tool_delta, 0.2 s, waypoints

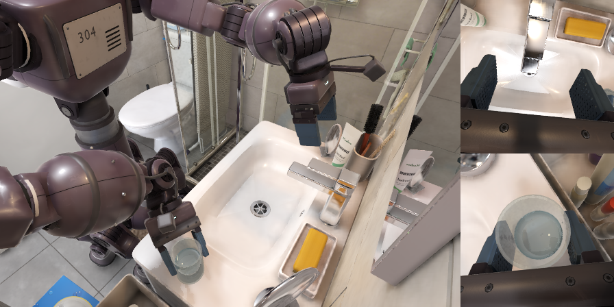R -84 504 228, 40 65 -64, -84 -1 -54, 58. L 175 306 402, 32 92 -21, -55 0 -84, 86. Camera 650, 0 69 73, 100 -1 0

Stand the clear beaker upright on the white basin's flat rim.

R499500500500500500526 L500500500
